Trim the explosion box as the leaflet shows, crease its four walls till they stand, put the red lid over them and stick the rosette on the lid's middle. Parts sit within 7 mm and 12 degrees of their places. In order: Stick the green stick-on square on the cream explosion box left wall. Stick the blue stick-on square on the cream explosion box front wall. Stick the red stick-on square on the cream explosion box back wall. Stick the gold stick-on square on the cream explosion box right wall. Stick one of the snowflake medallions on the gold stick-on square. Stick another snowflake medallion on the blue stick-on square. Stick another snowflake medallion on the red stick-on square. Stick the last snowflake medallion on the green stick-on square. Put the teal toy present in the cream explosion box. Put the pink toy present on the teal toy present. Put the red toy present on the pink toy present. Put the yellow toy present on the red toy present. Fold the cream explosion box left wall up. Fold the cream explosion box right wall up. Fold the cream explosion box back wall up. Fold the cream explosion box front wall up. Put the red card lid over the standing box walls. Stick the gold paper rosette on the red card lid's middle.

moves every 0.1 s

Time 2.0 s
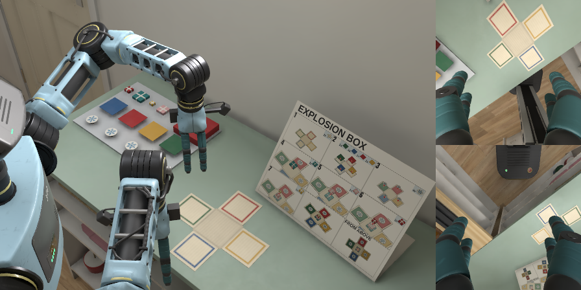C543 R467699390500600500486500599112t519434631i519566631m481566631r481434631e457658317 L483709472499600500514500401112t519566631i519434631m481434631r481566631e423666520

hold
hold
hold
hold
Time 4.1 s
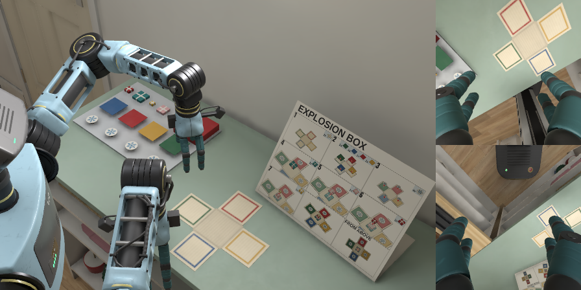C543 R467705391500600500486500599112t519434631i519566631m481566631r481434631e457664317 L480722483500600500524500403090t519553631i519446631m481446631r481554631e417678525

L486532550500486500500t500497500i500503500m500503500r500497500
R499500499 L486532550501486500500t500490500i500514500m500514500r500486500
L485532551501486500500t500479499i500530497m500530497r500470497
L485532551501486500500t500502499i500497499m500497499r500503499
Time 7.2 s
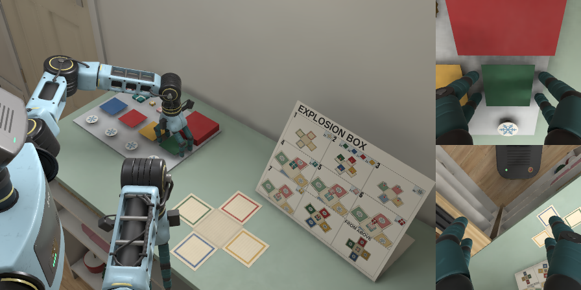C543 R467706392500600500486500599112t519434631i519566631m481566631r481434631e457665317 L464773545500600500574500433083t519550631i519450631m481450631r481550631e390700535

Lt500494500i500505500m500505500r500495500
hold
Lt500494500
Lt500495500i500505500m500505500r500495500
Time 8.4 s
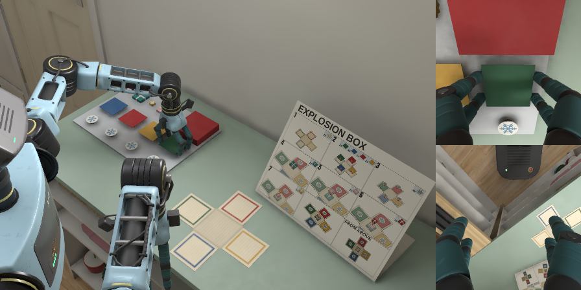C543 R467706392500600500486500599112t519434631i519566631m481566631r481434631e457665317 L464771545500600500574500433069t519542631i519457631m481457631r481543631e390700535

L503467486
L507467473
L511476456
L515487444500499501500
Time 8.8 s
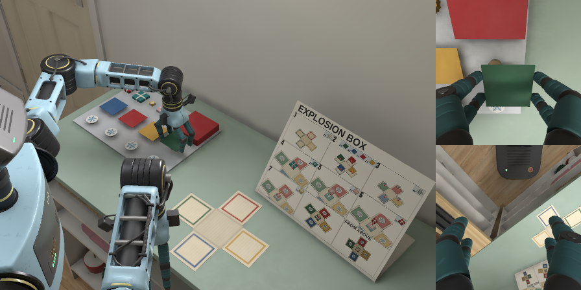C543 R467706392500600500486500599112t519434631i519566631m481566631r481434631e457665317 L467761535501600500574500433069t519542631i519457631m481457631r481543631e390699535

L516496436
L517498434
L517499433e532489496
L516500433e537488494
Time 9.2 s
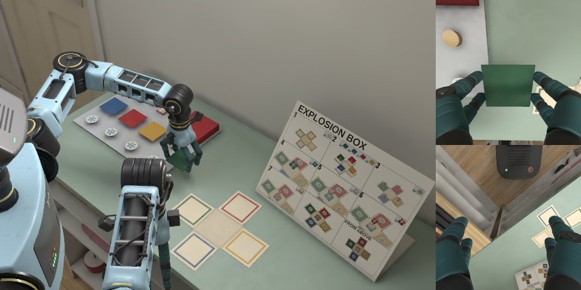C543 R467705392500600500486500599112t519434631i519566631m481566631r481434631e457664317 L473760512500600501575501434069t519542631i519457631m481457631r481543631e399697534

L516499433e539488492
L516500433e542489489
L516502435e545490485
L515505439
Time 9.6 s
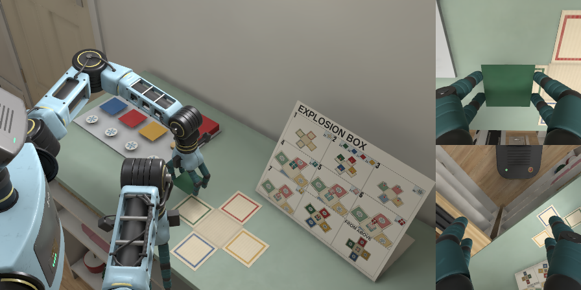C543 R467706392500600500486500599112t519434631i519566631m481566631r481434631e457664317 L478761490499600501575501434069t519542631i519457631m481457631r481543631e413692530

L511513454
L507519471
L503517487
hold
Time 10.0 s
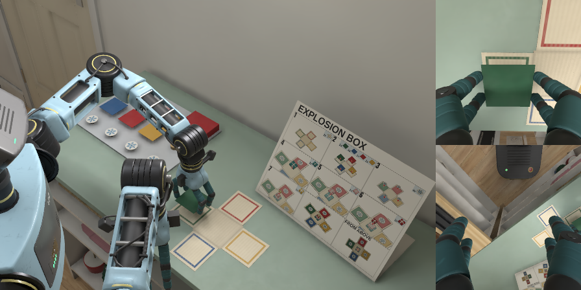C543 R467706391500600500486500599112t519434631i519566631m481566631r481434631e457665317 L481766480499600501575501434069t519542631i519457631m481457631r481543631e423692526

L499503499499500499500
hold
hold
hold
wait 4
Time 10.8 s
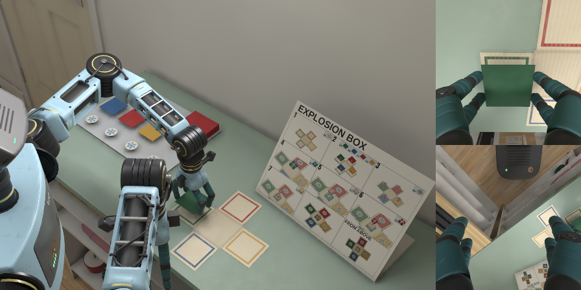C543 R467706392500600500486500599112t519434631i519566631m481566631r481434631e457665317 L481767480500600500575500434069t519542631i519457631m481457631r481543631e422693526

L497509500
L496517501500501500500
L496522501
L497520500i500503500m500502500r500498500
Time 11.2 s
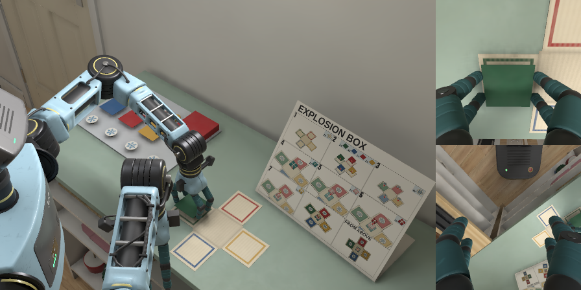C543 R467706392500600500486500599112t519434631i519566631m481566631r481434631e457665317 L480772481500600500574500433069t519542631i519457631m481457631r481543631e423694526

L498513499t500499500i500501500m500501500r500499500
L499506499t500501500i500499500m500499500r500501500
Lt500504500i500497500m500497500r500504500
Lt500505500i500495500m500495500r500505500
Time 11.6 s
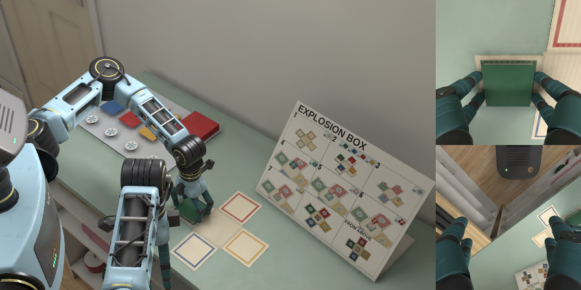C543 R467706392500600500486500599112t519434631i519566631m481566631r481434631e457665317 L480775480500600500574500433073t519544631i519455631m481455631r481544631e423696526

Li500496500m500496500r500504500
Li500498500m500498500
hold
L498499500
L493497505
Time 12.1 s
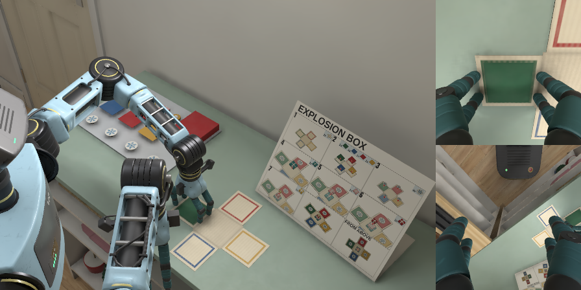C543 R467706392500600500486500599112t519434631i519566631m481566631r481434631e457665317 L480775481500600500574500433078t519547631i519452631m481453631r481547631e423696526

L488495510
L487499510
L490504507
L495506503
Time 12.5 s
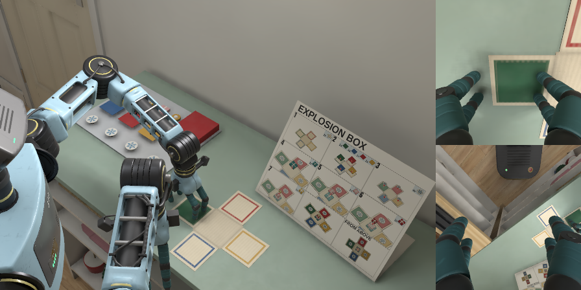C543 R467705392500600500486500599112t519434631i519566631m481566631r481434631e457665317 L476775484500600500574500433078t519547631i519452631m481453631r481547631e419696528

hold
hold
hold
L499488501
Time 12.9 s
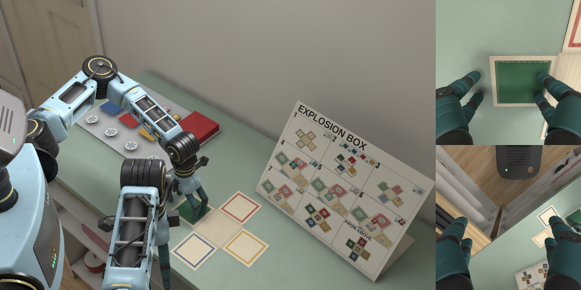C543 R467706391500600500486500599112t519434631i519566631m481566631r481434631e457665317 L476775484500600499574499433079t519548631i519452631m481453631r481548631e418696528

L497474503t500503500i500497500m500497500r500502500
L491461513
L483459526i500498500r500502500
L474470540
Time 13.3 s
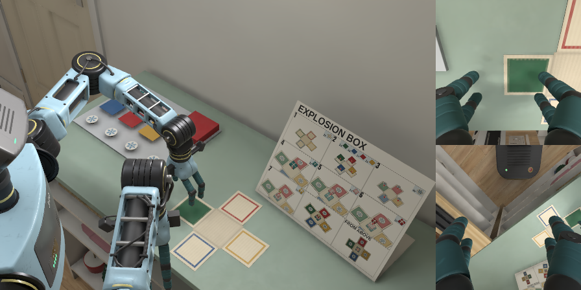C543 R467706391500600500486500599112t519434631i519566631m481566631r481434631e457665317 L473763490501600500574499433084t519550631i519450631m481450631r481549631e412694531

L468484550
L464494555
L463498557
L463499557
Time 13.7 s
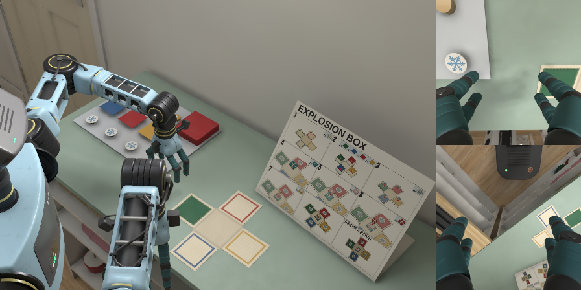C543 R467706392500600500486500599112t519434631i519566631m481566631r481434631e457665317 L461761509501600499574499433084t519550631i519450631m481450631r481550631e392698534

L463500557
L463500557e453516492
L462500557e457517490
L463500557e463516489
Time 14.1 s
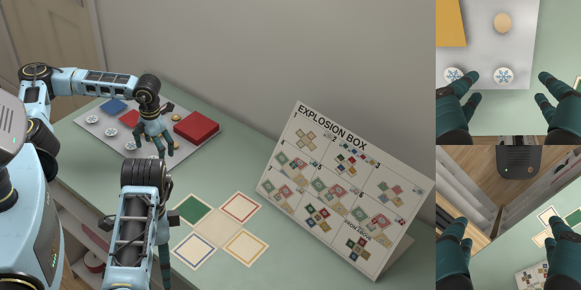C543 R467705392500600500486500599112t519434631i519566631m481566631r481434631e457665317 L449761529501600499574499433084t519550631i519450631m481450631r481550631e374704533

L463500557e469513489
L463500557
L463499557
L462499558
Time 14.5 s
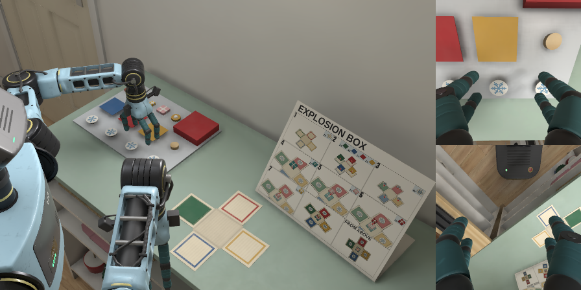C543 R467706392500600500486500599112t519434631i519566631m481566631r481434631e457665317 L437761549501600499574499433084t519550631i519450631m481450631r481550631e364708529

L462499558e488504494
L462499558e491504495
L463499557e497503498
L463500557
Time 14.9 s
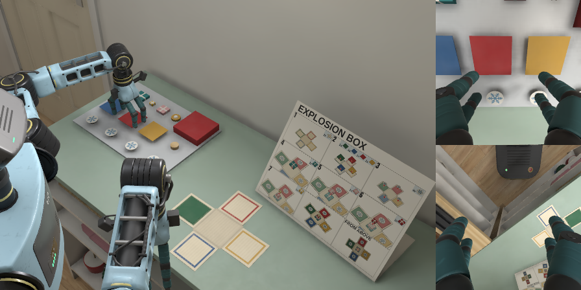C543 R467706392500600500486500599112t519434631i519566631m481566631r481434631e457665317 L425761569501600499574499433084t519550631i519450631m481450631r481550631e361709527

L463499557
L463499556
L465499554
L470499545e516496507
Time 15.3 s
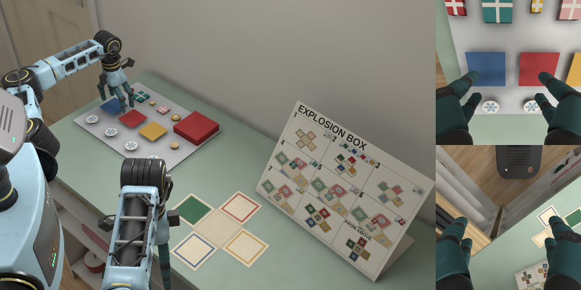C543 R467706392500600500486500599112t519434631i519566631m481566631r481434631e457665317 L413761588501600498574498433084t519550631i519450631m481450631r481550631e364707529

L476499535
L485498521
hold
hold
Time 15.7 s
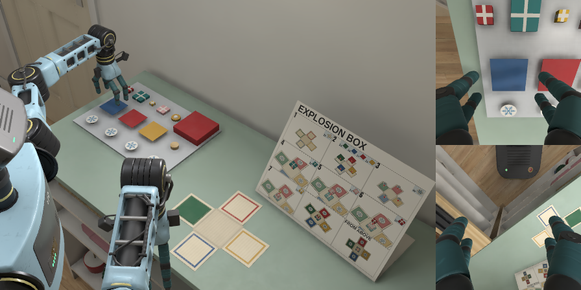C543 R467706392500600500486500599112t519434631i519566631m481566631r481434631e457665317 L409761596500600499574499433084t519550631i519450631m481450631r481550631e368706531

hold
hold
L499512498501500500500
L499525497
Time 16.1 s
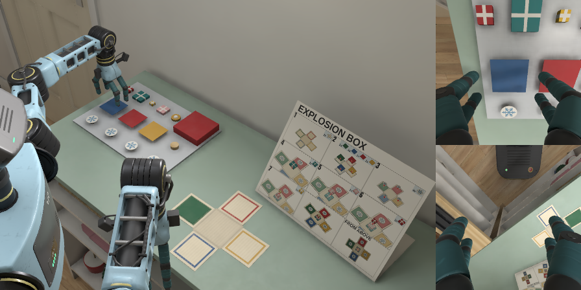C543 R467706392500600500486500599112t519434631i519566631m481566631r481434631e457665317 L409763595500600500574500433084t519550631i519450631m481450631r481550631e368706531

L499532497
L498530498501500500500
L499520498
hold
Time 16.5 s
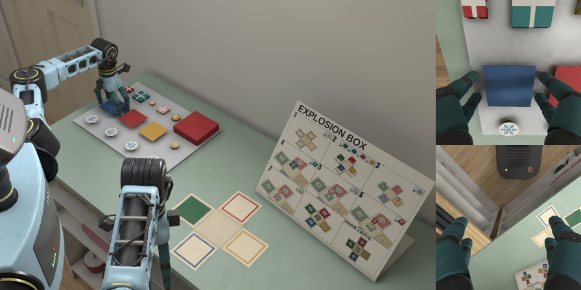C543 R467706392500600500486500599112t519434631i519566631m481566631r481434631e457665317 L409773595500600501574501433084t519550631i519450631m481450631r481550631e368706531

hold
Lt500494500i500505500m500505500r500495500
hold
Lt500494500r500495500
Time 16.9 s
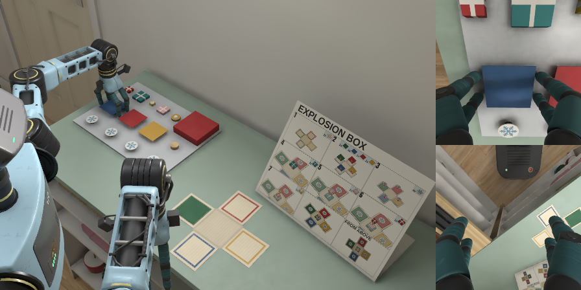C543 R467706392500600500486500599112t519434631i519566631m481566631r481434631e457665317 L409773595500600501574501433075t519545631i519454631m481453631r481546631e368707530

L499499499t500495500i500505500m500505500r500495500
Li500505500m500505500r500495500
Li500503500m500503500
Li500502500m500502500
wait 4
L499498499
hold
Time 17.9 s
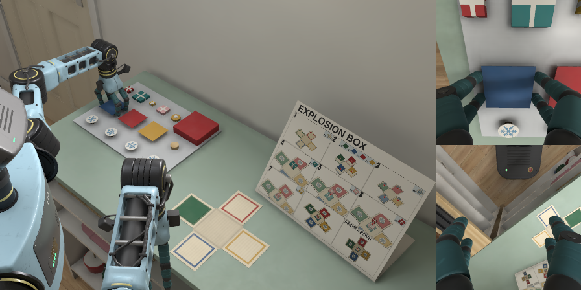C543 R467706392500600500486500599112t519434631i519566631m481566631r481434631e457665317 L408773595500600501574501433069t519543631i519457631m481457631r481543631e368707530

Lr500498500
hold
hold
L499487498
L500475496e496500499
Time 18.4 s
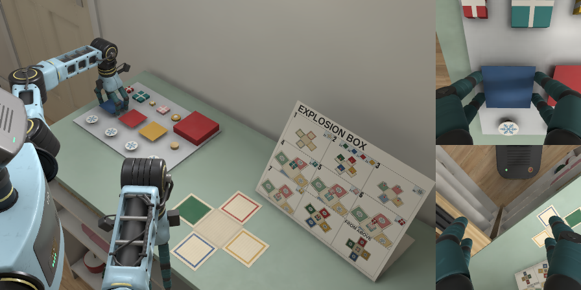C543 R467706392500600500486500599112t519434631i519566631m481566631r481434631e457665317 L408771595500600501574501433069t519543631i519457631m481457631r481543631e367706530

L506467486e490501496
L513467473e486503494
L521477457e482507491
L527487445
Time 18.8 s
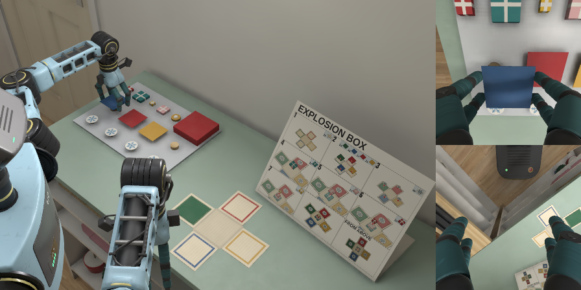C543 R467705392500600500486500599112t519434631i519566631m481566631r481434631e457665317 L413761585500600502574501433069t519543631i519457631m481457631r481543631e362708528

L530496439
L531499436
L531500436e494505496
L531499435
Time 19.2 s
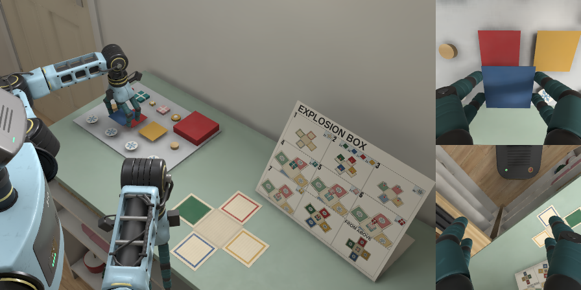C543 R467706392500600500486500599112t519434631i519566631m481566631r481434631e457665317 L424761564500600502574502433069t519543631i519457631m481457631r481543631e357709526

L531499436
L531499435e507499504
L531500435e513497507
L532500435e517498509
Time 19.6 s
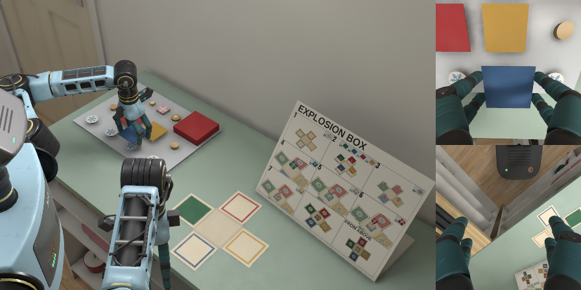C543 R467706392500600500486500599112t519434631i519566631m481566631r481434631e457665317 L435761542500600502574502433069t519543631i519457631m481457631r481543631e359709526

L532499436
L531499436
L531500435
L531500435
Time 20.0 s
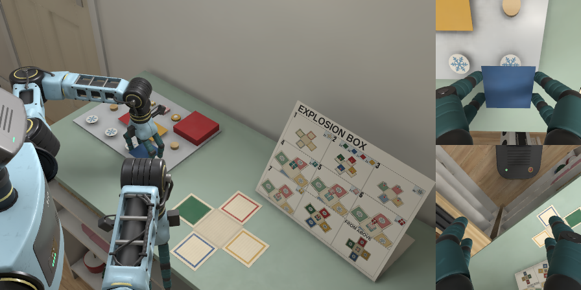C543 R467706392500600500486500599112t519434631i519566631m481566631r481434631e457664317 L446761521499600502574502433069t519543631i519457631m481457631r481543631e368706531

L531500435
L531499435
L531499435499499499500
L531499435
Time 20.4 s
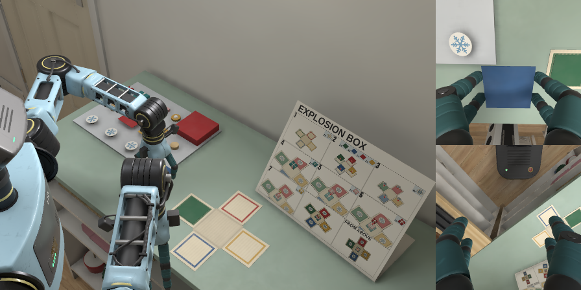C543 R467706392500600500486500599112t519434631i519566631m481566631r481434631e457664317 L456761499500600502575502434069t519543631i519457631m481457631r481543631e387699534

L530500435e570479493
L530500435
L530499436
L531499436
